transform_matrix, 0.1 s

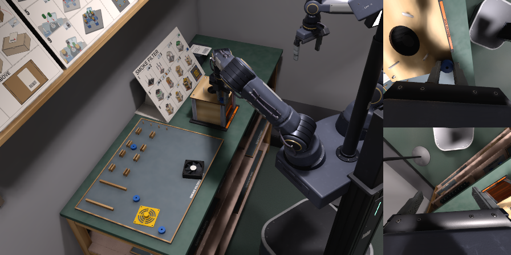R 362 -105 328, 0 0 -100, 0 100 0, 110. L 465 262 175, 0 0 -100, -96 -27 0, 27. Base. Camera -674 1019 1345, 64 -33 -70, -52 -85 -7
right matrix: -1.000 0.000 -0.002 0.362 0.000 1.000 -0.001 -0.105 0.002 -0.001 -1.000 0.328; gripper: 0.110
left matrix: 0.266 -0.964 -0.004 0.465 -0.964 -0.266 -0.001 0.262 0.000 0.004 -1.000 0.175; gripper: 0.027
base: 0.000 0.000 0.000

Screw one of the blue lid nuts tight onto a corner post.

right matrix: -1.000 0.000 -0.001 0.362 0.000 1.000 0.000 -0.105 0.001 0.000 -1.000 0.328
left matrix: -0.218 -0.976 -0.005 0.465 -0.976 0.218 0.000 0.262 0.001 0.005 -1.000 0.175; gripper: 0.000
